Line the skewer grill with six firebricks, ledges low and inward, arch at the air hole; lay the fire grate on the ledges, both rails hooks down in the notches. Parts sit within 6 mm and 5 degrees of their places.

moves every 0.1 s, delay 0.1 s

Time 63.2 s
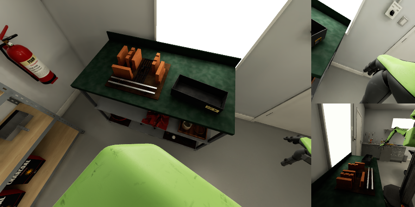C560 R636635270500600500558500582096t515488623i521606624m504606625r487607622e617525211 E535561

hold
B500500503
B498500510
B496500521
R499499501 B495500531
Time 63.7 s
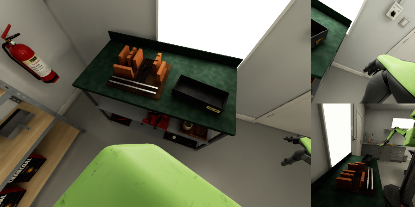C560 R635636270500600500558500582096t515488623i521606624m504606625r487607622e617525210 E535561

B493500541
B491500550
B490499558
B490499564
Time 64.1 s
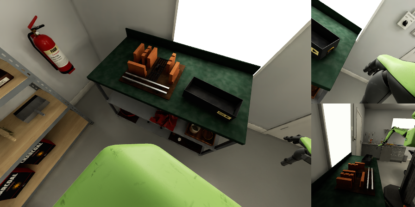C560 R635635270500600500558500582096t515488623i521606624m504606625r487607622e617525209 E535561

R499500501 B488499569
B487499573
B487499577
R499499500 B487499579
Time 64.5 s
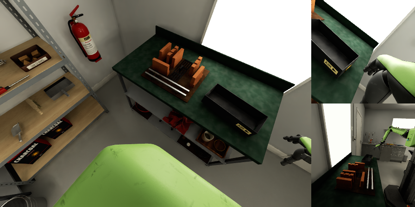C560 R635635270500600500558500582096t515488623i521606624m504606625r487607622e617525209 E535561

B486499580
B486499579
B487499576
B488499573
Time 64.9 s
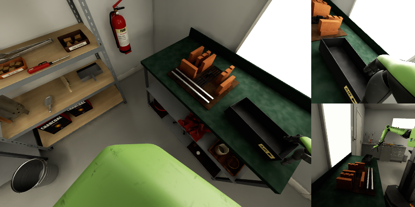C560 R635635270500600500558500582096t515488623i521606624m504606625r487607622e617525209 E535561

B489499568
B489499562
B490499554
R500500499 B492499547
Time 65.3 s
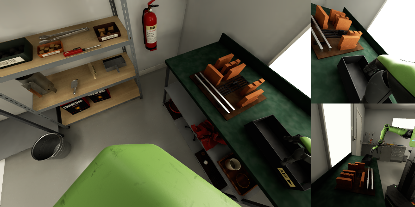C560 R635635270500600500558500582096t515488623i521606624m504606625r487607622e617525210 E535561

B494499538
B495499529
R501500499 B497500518
B499500509
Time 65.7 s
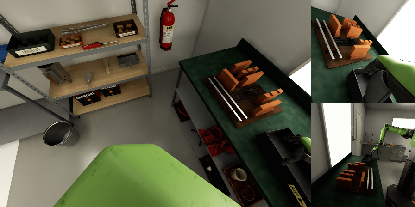C560 R635635270500600500558500582096t515488623i521606624m504606625r487607622e617525211 E535561

B504500507
B512500515
B522500528
B532501543
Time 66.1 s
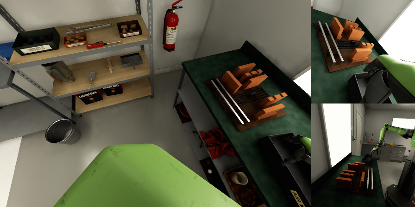C560 R636635271500600501558499582096t515488623i521606624m504606625r487607622e617525211 E535561

R501502505 B541502555
B548503563
R500501503 B553503568
R499500502 B557504573
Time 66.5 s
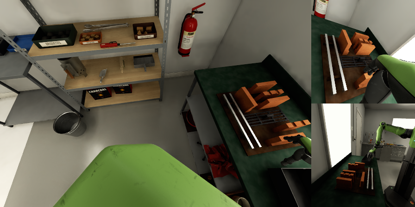C560 R635635270500600500558500582096t515488623i521606624m504606625r487607622e615525206 E535561

B560504577
B560504577
B559504575
B556504572
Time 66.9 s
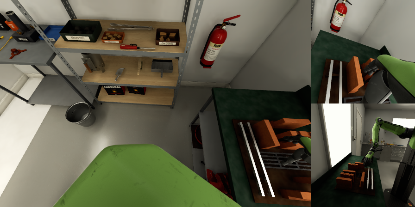C560 R635636270500600500558500582096t515488623i521606624m504606625r487607622e614525205 E535561

B551504566
B544503556
B537502545
B529502534
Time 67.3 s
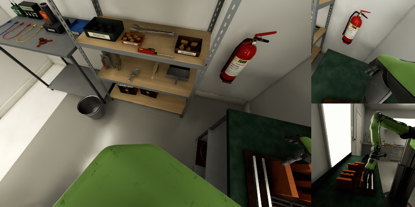C560 R635636270500600499558501582096t515488623i521606624m504606625r487607622e615525207 E535561

R499498497 B519501523
R499499497 B508501509
R499499496
hold
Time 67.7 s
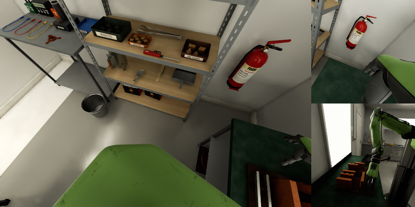C560 R635636270500600499558501582096t515488623i521606624m504606625r487607622e617525211 E535561

hold
hold
hold
hold
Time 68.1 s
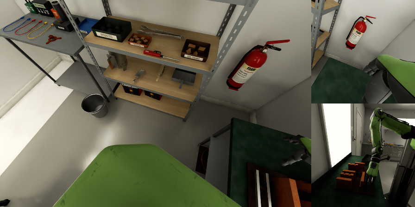C560 R636636270500600500558500582096t515488623i521606624m504606625r487607622e617525211 E535561

R499499499
hold
hold
B500500500
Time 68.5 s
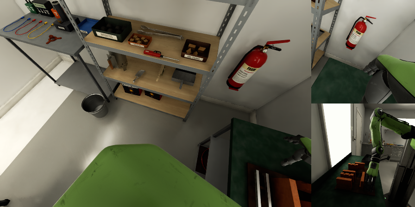C560 R636635270500600500558500582096t515488623i521606624m504606625r487607622e618525212 E535561

E490498
E469495
E441490
E410485
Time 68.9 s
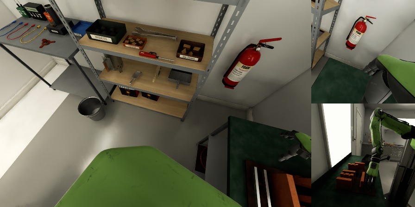C560 R633636279500600500552500586096t515488623i521606624m504606625r487607622e619525219 E531560

E383481
E360477
E345474
E337473
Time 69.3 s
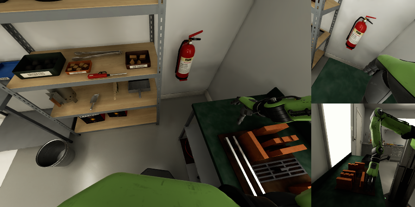C555 R594637338500600500504500600096t515488623i521606624m504606625r487607622e611527278 E502555

E337473
E346474
E361477
E384481
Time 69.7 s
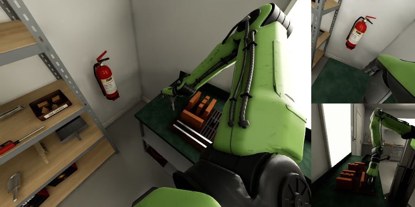C548 R505639373500600500439500579096t515488623i521606624m504606625r487607622e556529338 E462548

E412486
E445491
hold
hold
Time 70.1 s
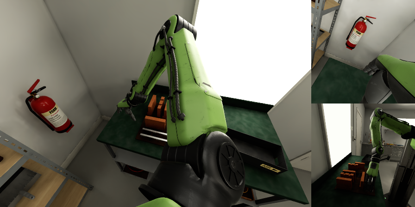C545 R453640365500600500414500552096t515488623i521606624m504606625r487607622e513530351 E441545

hold
hold
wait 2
R502500511500499500500t500501501i500499501m500498500r500498500
R506500524500497499500t500510501i500490501m500490500r500490500
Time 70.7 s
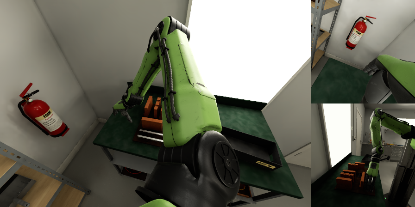C544 R450640364500600500413500550096t515488623i521606624m504606625r487607622e511530352 E440545

R512501536500495499500t500511501i500487501m500488500r500488500
R518500544500493499500t500514501i500487500m500488500r500488500
R525499546500492499500t500513500i500488500m500488500r500488500
R530499544499492499500t500512500i500488500m500488500r500488500
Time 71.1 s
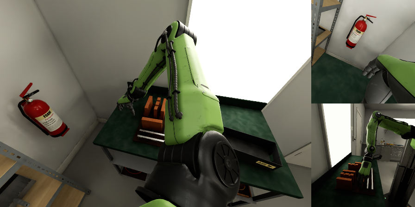C544 R455640378501600500410501543079t515500624i521592625m504594625r488594622e518534353 E440545

R534498540499493499500t500512500i500488500m500488500r500488500
R537496537500493499500t500511500i500488500m500488500r500488500
R539495534500492500500t500510500i500493500m500488500r500489500
R542493530500492500500t500508500i500495500m500495500r500495500
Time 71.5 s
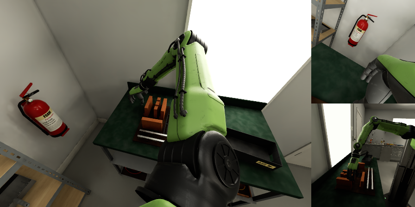C544 R470639396502600499405503533048t515515625i521577625m504579625r488579622e528540353 E440545

R545493526500493501500t500502500i500497500m500496500r500496500
R546493521501494501500t500499500i500499500m500499500
R541493516501494501500t500504499i500497499m500497499
R534494511500495500500t500502500i500499500m500499500
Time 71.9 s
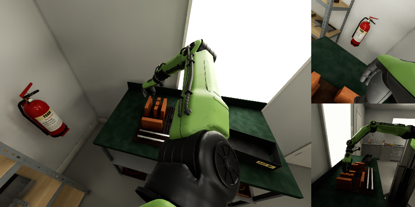C544 R489636408501600500402501522036t515521624i521572625m504572625r488572622e536546352 E440545

R525496507500497500500t500505500i500497500m500499500
R517497504500498500500t501508499i500495500m500497500
R509498502t500499500i500501500m500501500
Rm500501500
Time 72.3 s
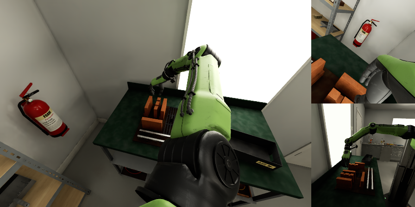C544 R501634412500600500401500516028t515526624i521568625m504570625r488571622e540549351 E440545

hold
hold
hold
hold
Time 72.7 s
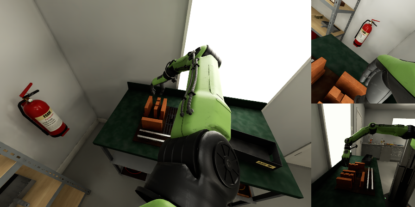C544 R502634412500600500401500516033t515523624i521571625m504571625r488571622e541549351 E440545

R500502499
R499508500e500509500
R499517500e500518500
R500523501e500522500
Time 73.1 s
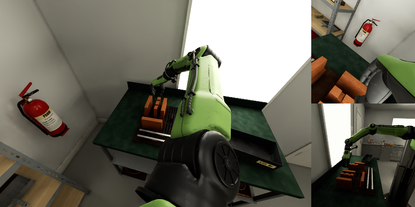C544 R502634412500600500401500516033t515523624i521571625m504571625r488571622e541548351 E440545

R500525501e501523500
R500525500e501523500
R500521500e500522500
R500514501e499518500
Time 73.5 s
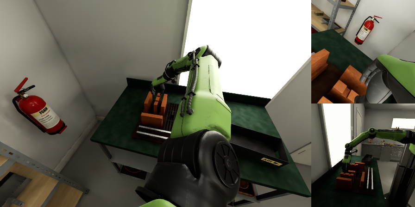C544 R502635412500600500401500516033t515523624i521571625m504571625r488571622e541548351 E440545

R499505501
hold
hold
hold
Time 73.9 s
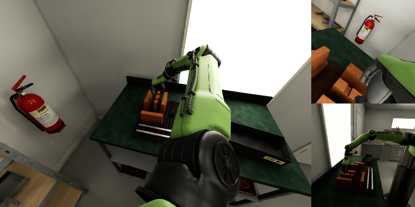C544 R502634412500600500401500516033t515523624i521571625m504571625r488571622e540549351 E440545

hold
R500502500
R500507499e501506500
R500514499e501515500
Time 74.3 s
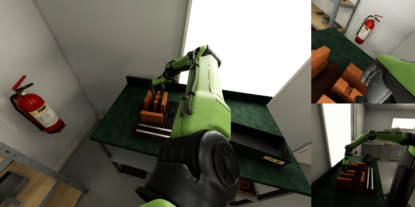C544 R502634412500600500401500516033t515523624i521571625m504571625r488571622e540549351 E440545

R500520500e500520500
R500522501e500522500
R500520501e500522500
R500514501e500516500
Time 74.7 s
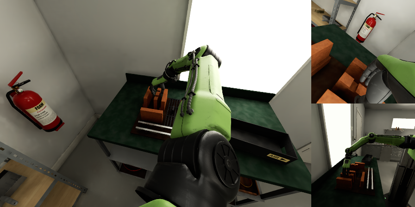C544 R502635412500600500401500516033t515523624i521571625m504571625r488571622e541548351 E440545

R499505500
hold
hold
hold
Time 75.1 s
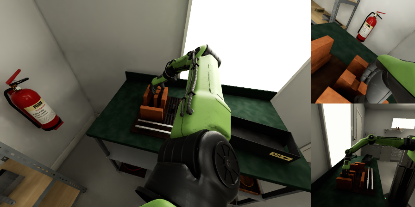C544 R502634412500600500401500516033t515523624i521571625m504571625r488571622e540549351 E440545

hold
Rt500505500i500496500m500495500r500495500
hold
Rt500505500i500496500m500495500r500495500
Rt500504500i500496500m500495500r500495500
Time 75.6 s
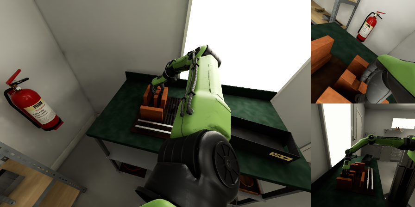C544 R502634412500600500401500516025t515527624i521568625m504566625r488567622e540549351 E440545

Rt500504500i500496500m500495500r500495500
Rt500501500i500499500m500499500r500495500
Rt501513496i500494498m500497498
Rt502525491i499488496m500494497r500496499
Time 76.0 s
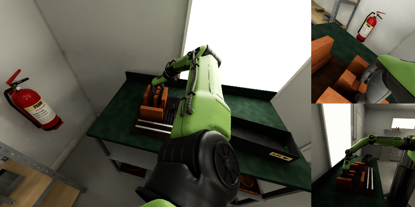C544 R502634412500600500401500516023t515527625i521565626m504564626r488562622e540549351 E440545

Rt503531487i499484494m500492496r500495498
Rt503529488r501494498
Rt502529488i500483494m501491496
Ri500482494m501491497
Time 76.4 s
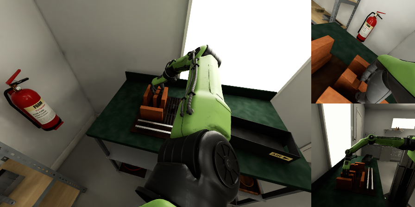C544 R502634412500600500401500516019t516530624i520565625m504563625r487561622e540549351 E440545

hold
hold
Rt503529489i500486496
Rt502529489i500487496
hold
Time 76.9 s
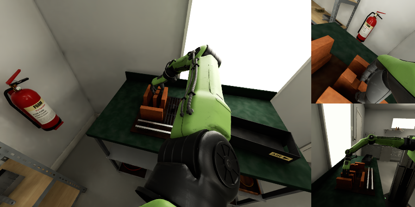C544 R502634412500600500401500516019t517530624i521565625m504563625r488561622e540549351 E440545

Rt500528489
Rt499528488
Rt498528488r500496498
hold
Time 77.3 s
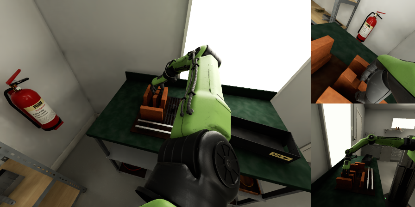C544 R502634412500600500401500516019t517531624i521566625m504563625r488561622e540549351 E440545

hold
hold
R500498500
R500493499e501493500
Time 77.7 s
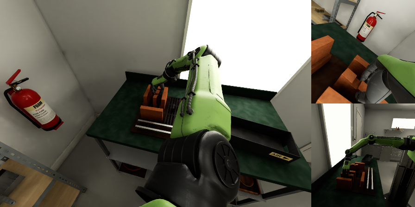C544 R502634412500600500401500516019t516531624i521566625m504564625r487561622e540549351 E440545

R500486499e501485500
R500478499e500480500
R500472499e499478500
R499470499e499476500
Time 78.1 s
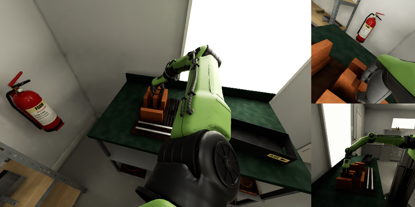C544 R502634412500600500401500516019t516531624i521566625m504564625r487561622e540549351 E440545

R500473499e499477500
R500475499e500478500
R500475499e500478500
R500476498e500478500
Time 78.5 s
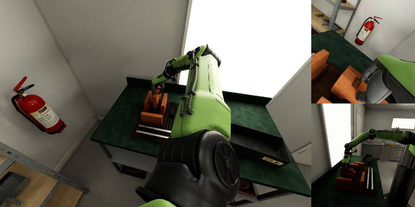C544 R502633412500600499401500516019t516531624i521566625m504564625r487561622e540549351 E440545

R500477498e500478500
R500476498e500478500
R500476499e500478500
R500479499e501479500
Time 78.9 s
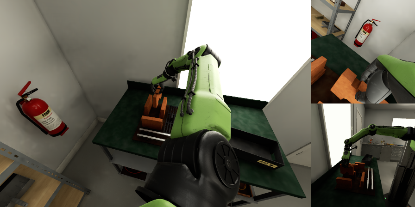C544 R502633412500600499401500516019t516531624i521566625m504564625r487561622e540549351 E440545

R500486498e501483500
R500493498
hold
R500499501
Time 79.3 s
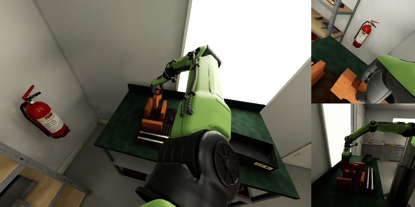C544 R502634412500600500401500516019t516531624i521566625m504564625r487561622e541549351 E440545

hold
hold
hold
B498500495
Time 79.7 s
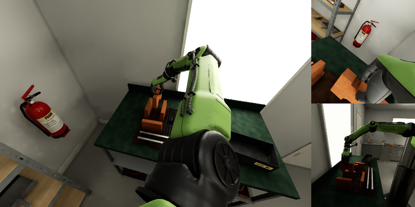C544 R502634412500600500401500516019t516531624i521566625m504564625r487561622e540549351 E440545

B493500484
B487500471
R504498498 B482501459
R505498498 B478501448
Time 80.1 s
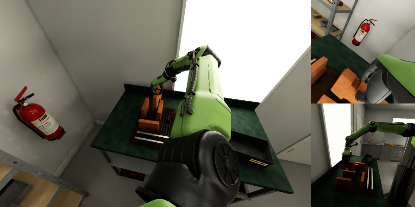C545 R502634412501600499401501516019t516531624i521566625m504564625r487561622e542549350 E440545

R504498499 B474501440
B471502435
R500498499 B469502428
B468502425
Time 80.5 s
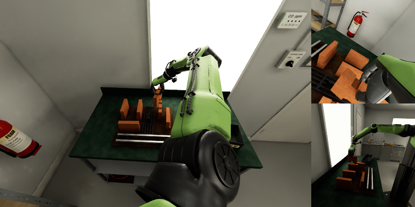C544 R503634412500600499401500516019t516531624i521566625m504564625r487561622e541549351 E440545

B467502425
R500498499 B467502424
B468502427
B470502432
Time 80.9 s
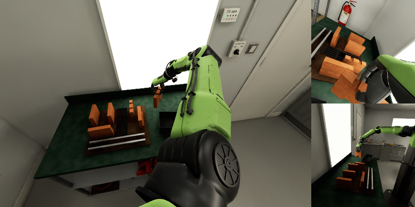C544 R503634412500600499401500516019t516531624i521566625m504564625r487561622e540549351 E440545

B473502440
B477501448
R497499499 B482501459
R496499500 B487501469
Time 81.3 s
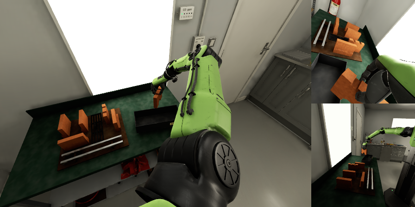C544 R502634412500600500401500516019t516531624i521566625m504564625r487561622e540550351 E440545

R496499500 B492501481
hold
R496499500
hold
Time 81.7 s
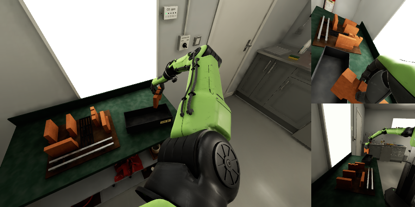C544 R502634412500600500401500516019t516531624i521566625m504564625r487561622e540549351 E440545

hold
hold
R502498499500499500500
R503494499500496500500
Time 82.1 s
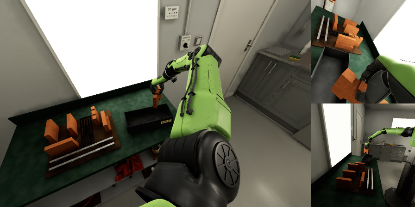C544 R502634412500600500401500516019t516531624i521566625m504564625r487561622e541549351 E440545

R505489498499493500500
R510483496498488500500
R516479494498484500500
R519476492498483500500
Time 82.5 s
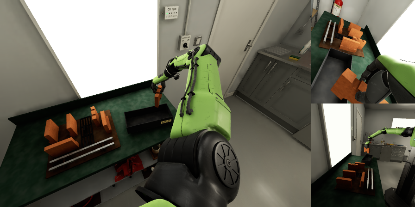C544 R505630411500600498400500505019t516531624i521566625m504564625r487561622e540549351 E440545

R520475491497483499500
R520473490496482499500
R519472490496482499500
R517473491497485500500
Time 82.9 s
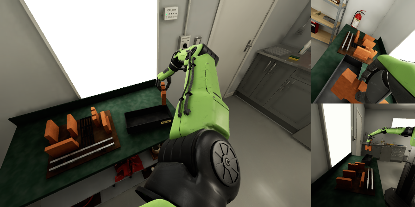C544 R513621407501600494402500479019t516531624i521566625m504564625r487561622e538549352 E440545

R514476492497488500500
R511481493497491499500
R507486495498494499500
R503492497499497500500
